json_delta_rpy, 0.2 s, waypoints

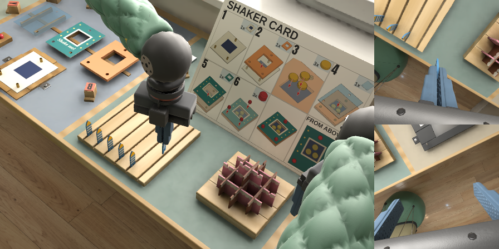R 634 -577 283, 0 0 -100, 0 -100 0, 110. L 614 -196 165, -1 0 -100, 55 -83 0, 3. Camera 223 -719 903, 45 52 -73, 79 -61 5

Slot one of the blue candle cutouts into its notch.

{"right": {"position": {"x": 0.0, "y": 0.1, "z": 0.0}}, "left": {"position": {"x": 10.5, "y": -19.8, "z": 0.3}, "rotation": {"roll": 0.0, "pitch": -0.4, "yaw": 9.0}, "grip": 0.00}}
